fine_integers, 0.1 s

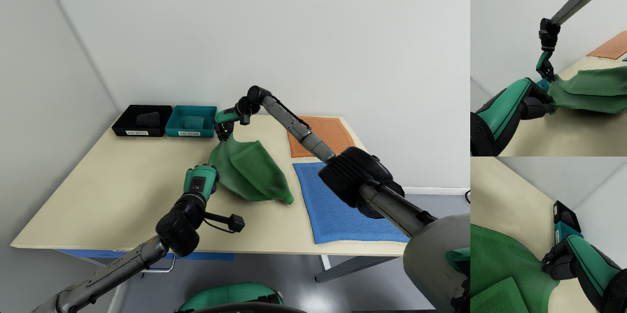R 633 -39 889, 4 9 -100, 41 91 10, 0, tips 15 37 125, 21 53 126, 2 51 125, -13 48 122, -28 49 110. L 420 5 901, 49 -17 -85, -84 16 -52, 0, tips 14 -46 125, 23 -54 127, 2 -49 126, -12 -47 121, -28 -49 109. Base. Head -8 42. Camera 123 -12 1329, 67 -10 -73, -14 -99 1
63278,-3912,88920,6494,30508,1476,0,1469,3705,12535,2121,5269,12634,243,5138,12544,-1290,4753,12213,-2772,4910,10958,42006,537,90065,-17459,21605,-6592,0,1449,-4619,12454,2285,-5444,12686,225,-4888,12612,-1225,-4722,12143,-2771,-4852,10871,0,0,0,-1385,7323

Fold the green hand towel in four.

63329,-4355,89786,6563,30494,1678,0,2143,8235,9939,1890,2625,11314,510,3828,11843,-1276,4772,12185,-2777,4904,10957,41927,92,90905,-17269,21626,-6599,47,2124,-8814,9930,1792,-2584,11242,569,-3529,11836,-1224,-4736,12140,-2765,-4848,10871,16,12,2,-1379,7323
